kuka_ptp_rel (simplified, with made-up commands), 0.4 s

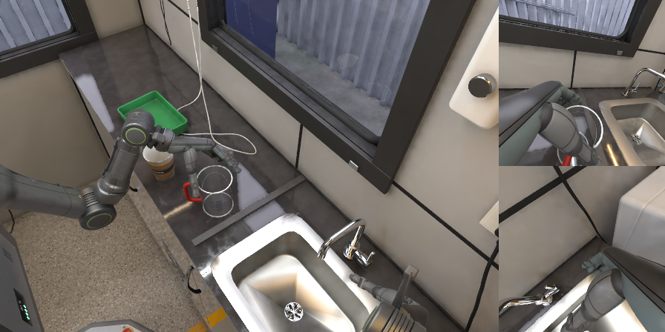R joints 36 40 94 45 -92 87, 749 -387 122, 26 69 -68, 57 -68 -47, 114, tips 18 -13 147, 25 124 148, 5 125 149, -15 125 145, -33 123 122. L joints 28 6 123 32 -96 46, 620 87 124, 3 -68 -73, -100 -5 0, 114, tips 18 13 147, 25 -124 148, 5 -125 149, -15 -125 145, -33 -123 122. Torso joints 708. Camera 351 -479 907, 36 54 -76, 82 -58 -2

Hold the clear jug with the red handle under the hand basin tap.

L: PTP_REL {A1 -1.41, A2 -1.16, A3 -0.77, A4 -0.96, A5 1.40, A6 -1.84}
